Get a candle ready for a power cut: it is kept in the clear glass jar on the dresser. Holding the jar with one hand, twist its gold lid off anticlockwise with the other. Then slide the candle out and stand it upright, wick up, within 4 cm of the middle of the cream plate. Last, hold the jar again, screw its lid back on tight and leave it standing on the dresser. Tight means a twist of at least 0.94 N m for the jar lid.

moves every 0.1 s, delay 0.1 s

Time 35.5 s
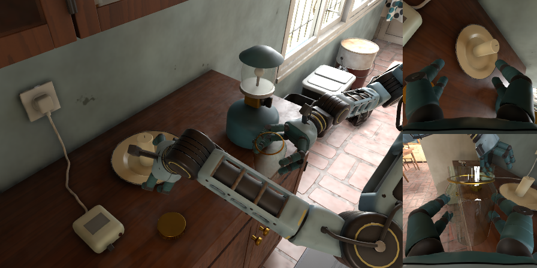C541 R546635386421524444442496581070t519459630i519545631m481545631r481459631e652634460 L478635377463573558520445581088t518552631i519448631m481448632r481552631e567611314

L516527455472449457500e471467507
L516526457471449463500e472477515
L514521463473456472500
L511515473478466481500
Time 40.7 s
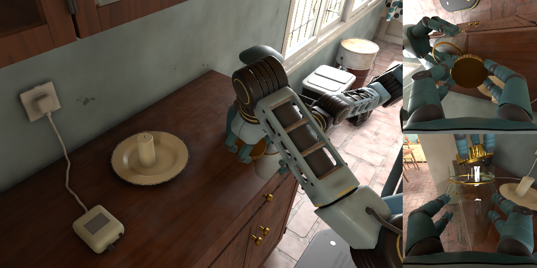C541 R546635386421524444442496581070t519459630i519545631m481545631r481459631e652634460 L532615377510594533433531432047t519530630i519467631m481466631r481532630e570600303

L529490516481472487500
L518502510489484492500
L510507505
L505506502499497498500
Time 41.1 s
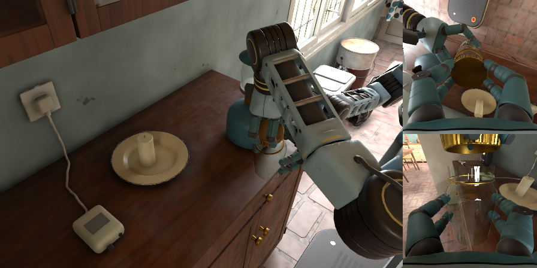C541 R546635386421524444442496581070t519459630i519545631m481545631r481459631e652634460 L541612381516597517461522410047t519530630i519467631m481466631r481532630e560583306

hold
L503501501
hold
hold
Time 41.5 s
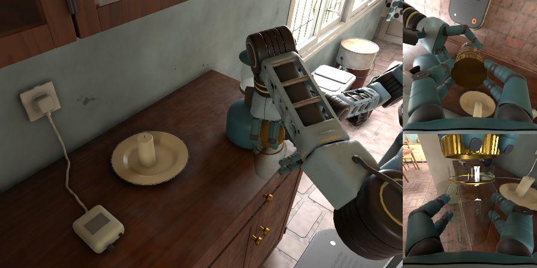C541 R546635386421524444442496581070t519459630i519545631m481545631r481459631e652634460 L541613382517597517463522410047t519530630i519467631m481466631r481532630e560583306

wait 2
L502501500
L502504500
L503507501
L503510502i501560457m501560460r501442460
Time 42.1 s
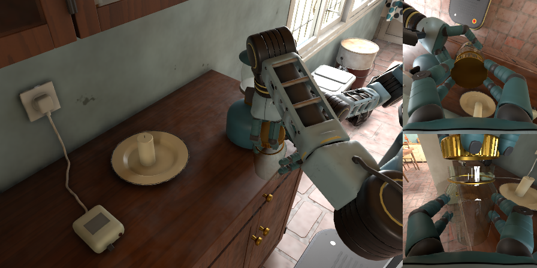C541 R546635386421524444442496581070t519459630i519545631m481545631r481459631e652634460 L542614382517597517463522410047t519530630i519467631m481466631r481532630e560583306

L503511502
L503510502
Li501559458m501560460r501442460
hold
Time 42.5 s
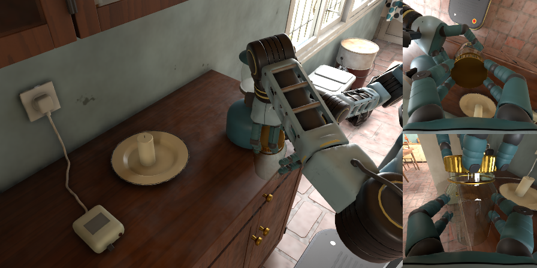C541 R546635386421524444442496581070t519459630i519545631m481545631r481459631e652634460 L542617382517597517463522410047t519530630i519467631m481466631r481532631e561584305

L502501500
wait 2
Li501559458m501560460r501443459
L502500501502512503500
R502498500 L502500501506533506500
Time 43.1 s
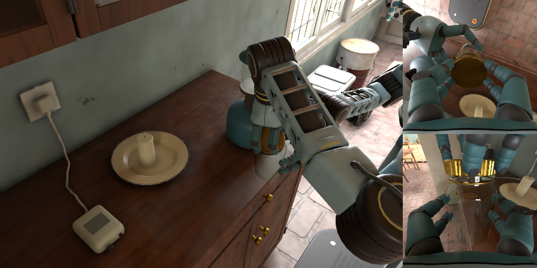C541 R546636386421524444442496581070t519459630i519545631m481545631r481459631e652634460 L542618382517597517463522410047t519530630i519467631m481466631r481532631e561585305

L502500501509553510500
R503498500 L502501500511565512500
L502501500512570513500
L502501500513572513500e501501500
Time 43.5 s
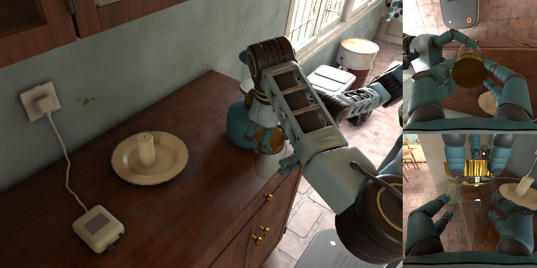C541 R546636386420524444442496581070t519459630i519545631m481545631r481459631e653634460 L542618383517597517427524436047t519530630i519467631m481466631r481532630e561585305

R503498499 L502501501513573514500
L502501501513573514500
L502501501513573514500
R502498499 L502500501513573514500
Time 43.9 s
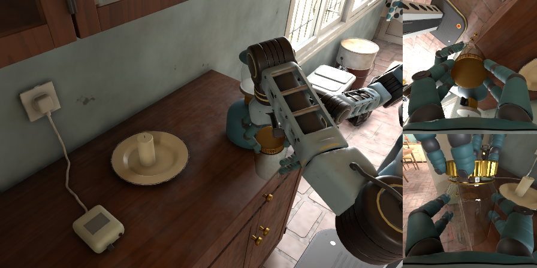C541 R546636386420524444442495581070t519459630i519545631m481545631r481459631e653634460 L542618383517597517402516510047t519530630i519467631m481466631r481532630e561585305

L502501501513573514500
R501498498 L502501501513573514500i501559458m501560460r501443459
L502501501513573513500i501559458m501560460r501443459
L502501501513573513500t499460482i501559458m501560460r501443459e501503499
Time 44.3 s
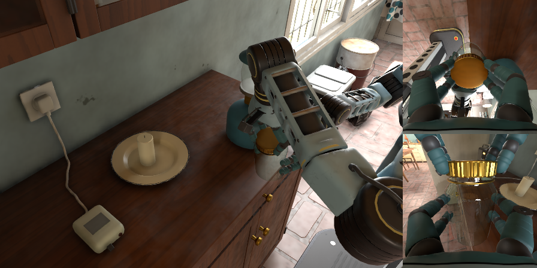C541 R547636386421524444442495581070t519459630i519545631m481545631r481459631e653634460 L542618383517597517437497578047t519530630i519467631m481466631r481532630e561586306

R501499499 L502501501513573513500i501559458m501560460r501443459
L502501501514573513500i501559458m501560460r501443459
R500499499 L502501500514573513500i501559458m501560460r501443459
L502501500513573513500i501559458m501560460r501443459
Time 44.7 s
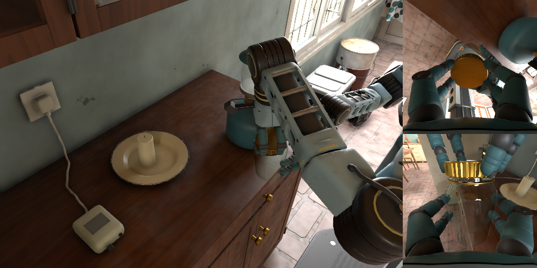C541 R546636385421524444442496581070t519459630i519545631m481545631r481459631e653634459 L542619383517597517512481597047t519530630i519467631m481466631r481532630e561587306

L502501500513573513500i501559458m501560460r501443459e501502500
R500498500 L503501501513573513500i501559458m501560460r501443459
L503501501513573513500i501559458m501560460r501443459
L503501501513573513500i501559458m501560460r501443459
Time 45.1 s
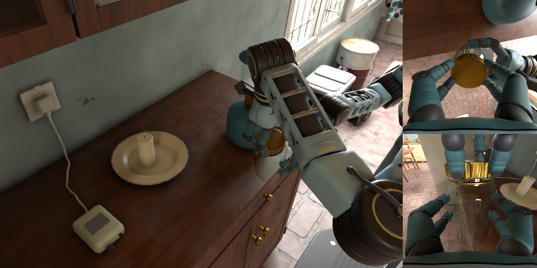C541 R546636385421524444442496581070t519459630i519545631m481545631r481459631e653634459 L542619383517597517579476556047t519530630i519467631m481466631r481532630e561588306

R501498501 L502501501513573513500i501559458m502560460r501443459
L502501501513574513500i501559458m502560460r501443459
R501498501 L502501501510562511500i501559458m502560460r502443459
L502501500507542507500i501560457m502560460r502443459
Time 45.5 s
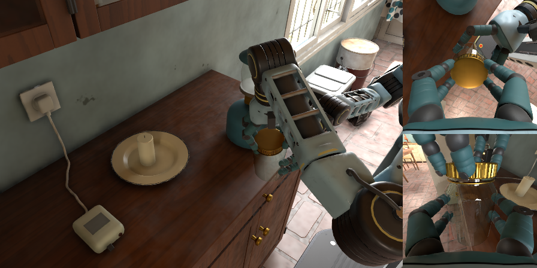C541 R546636386420524445442495581070t519459630i519545631m481545631r481459631e653634459 L542619383517597518597487481047t520530630i519467631m481466631r481532630e561589306

Lt498461482i502560457m502560460r502443459
Li502559458m502560460r502442459
Li502559458m502560460r502442459
Li502559458m502560460r502442459
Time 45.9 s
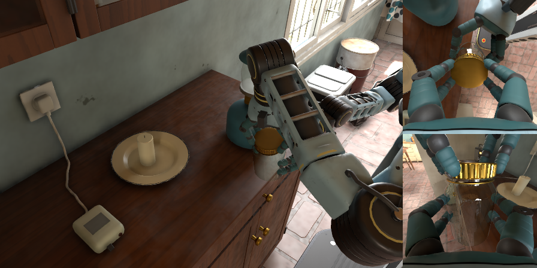C541 R546636386418524448445495584070t519458630i519545631m481544631r481458631e654636456 L542619383517597518587494451047t520530630i519467631m481466631r481532630e561590307

R502498499t500537492i500446480m500446480r500553480 Li502559458m502560460r502443459
Rt500513499i500479498m500479498r500520498 Li502559458m502560460r502443458
R503498499t500499500i500501500m500501500r500499500 Li502559458m502560460r502443458
Rt500497500i500503500m500503500r500497500 Li502559458m502560460r502443458
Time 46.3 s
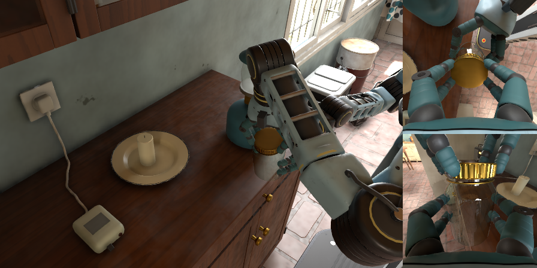C541 R546636386418524448446494584071t518457630i519545631m481545631r481458631e654636456 L542619383517597518587494451047t520530630i519467631m481466631r481532630e561590307

R504498501t500496500i500504501m500505501r500496500 L503500500i502559458m502560460r502443459
R508497505t500484500i500515500m500515500r500485500 Li502559458m502560460r502443459
R514497509t500483500r500483499 Li502559458m502560460r502443459
R526493517t500490500i500507500m500507500r500488500 Li502559458m502560460r502443459
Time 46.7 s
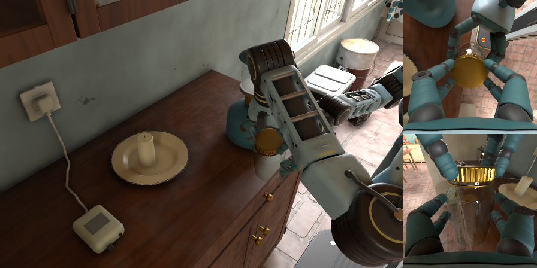C541 R546635386420524445443495582085t518450631i519552631m481551631r481451631e653634459 L542619383517597517585494447047t519530630i519467631m481466631r481532630e561590307

R536490525t500499500r500497500 Li502559458m502560460r502443459
R544487530i500498500 L500499499i502559458m502560460r502443459
R545486531r500502500e536501534 L495499497499499501500i502559458m502560460r502443458e500495499
R538488526m500499500 L482500491498496501500i502559458m502560460r502443458
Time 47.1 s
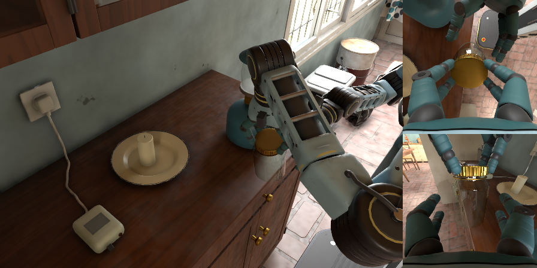C541 R555633392421524444442496581102t518441631i519559631m481559631r481441631e661636466 L542619383517597517584495447047t519530630i519467631m481466631r481532630e561590307

R528492519 L468501484497493501500i502559458m502560460r502443458
R516495511 L453503476495490502500i502559458m502560460r502443458
L443504470494488502500i502559458m502560460r502443458
L436504466493487503500i502559458m502560460r502443458
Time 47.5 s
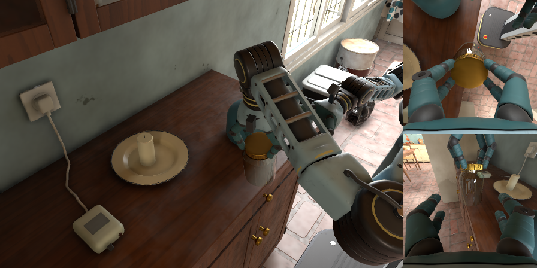C541 R565630399421524444442496581100t518441631i519558631m481558631r481442631e669635474 L536620380516597516587494450047t519530630i519467631m481466631r481532630e561588306

L433504465493486504500i502559458m502560460r502443458
R502500500 L432504465492485505500i502559458m502560460r502443458
L432504466491484507500i502559458m502560460r502443458
L433504466491483508500i502559458m502560460r502443458
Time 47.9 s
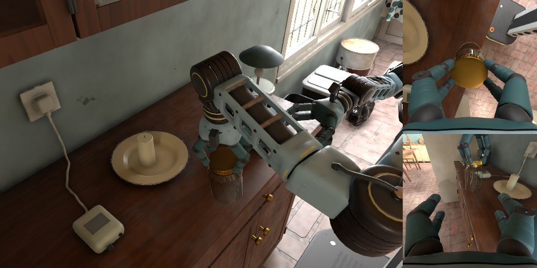C541 R566629400421524444442496581100t518441631i519558631m481558631r481442631e670635474 L513622368512599511594493465047t519530630i519467631m481466631r481532630e558581307

L437505468491483509500i502559458m502560460r502443458
L448509473493486508500i502559458m503560460r502443458
L462514481494490506500i502559458m503560460r502443458
L478519489i502559458m503560460r502443458
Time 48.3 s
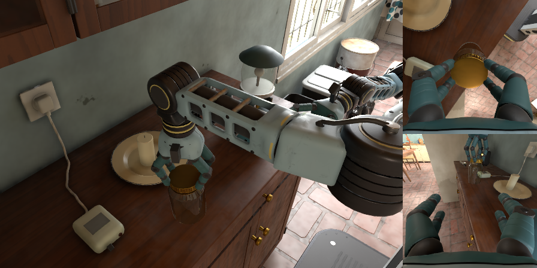C541 R566629400421524444442496581100t518441631i519558631m481558631r481442631e670635474 L493625358504600503598497483047t519530630i519467631m481466631r481532630e553564313

L490522495i502559458m503560460r502443458
L497520498i502559458m503560460r502443458
L501515500i503559458m503560460r503443458
L502508500i503559458m503560460r503443458
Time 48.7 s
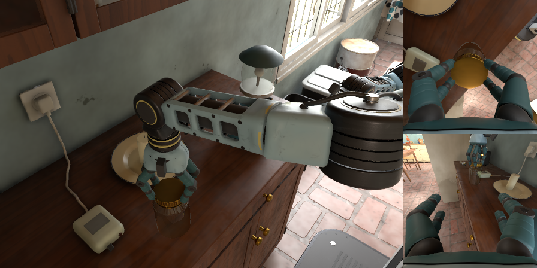C541 R566629400421524444442496581100t518441631i519558631m481558631r481442631e670635474 L487632355501600500599499488047t519530630i519467631m481466631r481532630e551561317

L502503500i503559458m503560460r503443458
Li503559458m503560460r503443458
Li503559458m503560460r503443458
Li503559458m503560460r503443458
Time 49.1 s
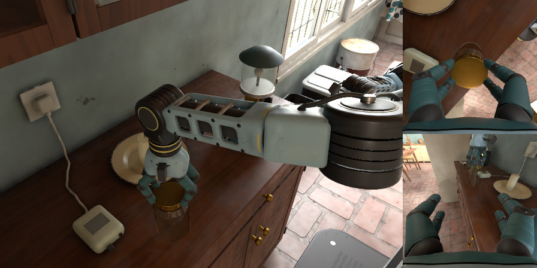C541 R566629400421524444442496581100t518441631i519558631m481558631r481442631e670635474 L487634355501600500599499488047t519530630i519467631m481466631r481532630e551562317

Lt498461483i503559458m503560460r503443458
Lt499479494i502537486m502537487r502464486
Lt501500500i500499500m500501500r500499500
Lt500502500i500498500m500498500r500502500
L502498500t500503500i500496500m500496500r500503500
L501495500t499510500i500491500m500490500r500509500
L501489500t499517501i500485500m500484500r500515500e501503498
L503476499i500488500m500489500e503502495
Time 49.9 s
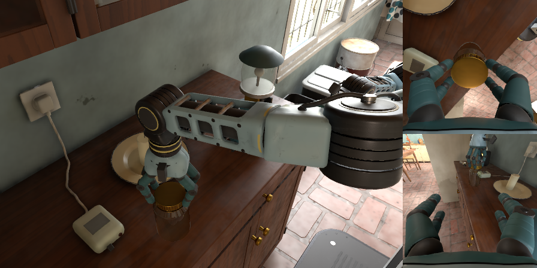C541 R566630400421524444442496581100t518441631i519558631m481558631r481442631e670635474 L487634355501600500599499488057t520536630i519462631m481461631r481537631e551562317

L506462497t499507500i500494500m500495500r500507500
L511451493t500501500
L518446486t500499500m500501500
L522450483
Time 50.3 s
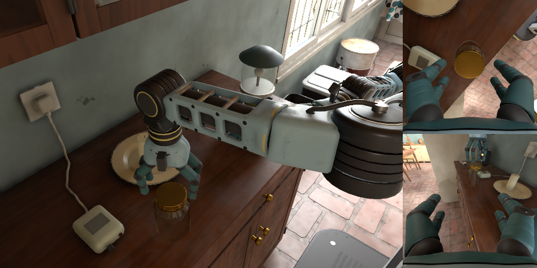C541 R566629400421524444442496581100t518441631i519558631m481558631r481442631e670635474 L487624354500600500599500487081t519549631i519452631m481451631r481549631e553563314

L522460483
L517473487
hold
hold
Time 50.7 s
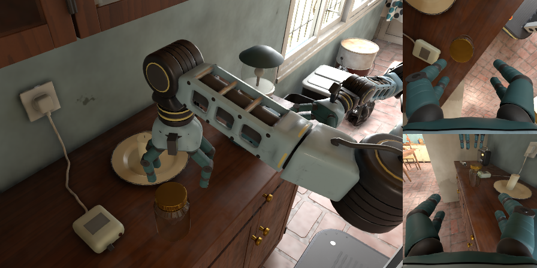C541 R566629400421524444441496581100t518441631i519558631m481558631r481442631e670635474 L493611350500600501599500487081t519548631i519452631m481451631r481549631e556572309

hold
hold
hold
hold
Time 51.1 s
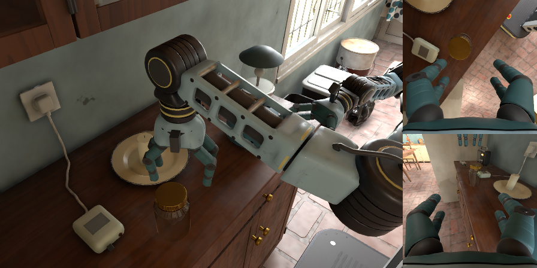C541 R566629400421524444442496581100t518441631i519558631m481558631r481442631e670635474 L494609349501600500599499488081t519548631i519452631m481451631r481549631e556573309

hold
hold
hold
hold
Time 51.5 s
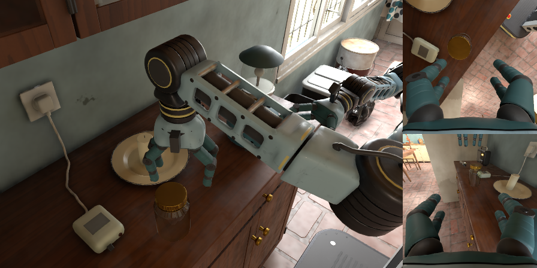C541 R566629400421524444442496581100t518441631i519558631m481558631r481442631e670635474 L494609349501600500599499488081t519548631i519452631m481451631r481549631e556573309

hold
hold
hold
hold
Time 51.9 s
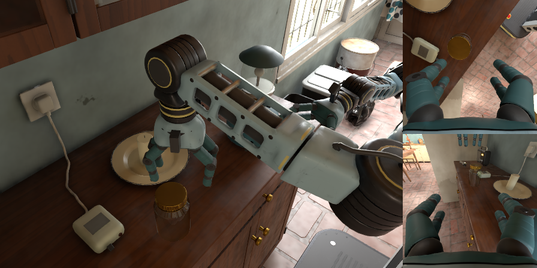C541 R566629400421524444442496581100t518441631i519558631m481558631r481442631e670635474 L494609349501600500599499488081t519548631i519452631m481451631r481549631e556573309

done
